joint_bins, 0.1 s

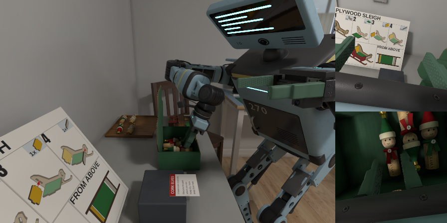R joints 132 16 -101 114 -107 91 121, 481 -48 50, 37 -16 -91, -39 -92 0, 31. L joints 71 35 7 142 -132 82 17, 510 263 330, 93 -37 -7, -37 -93 -6, 110. Torso joints 303. Base. Camera 781 495 396, -36 -87 -33, -92 38 -2

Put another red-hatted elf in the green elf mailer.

136 134 135 131 139 127 115 72 130 128 128 128 128 129 129 255 126 128 128 128
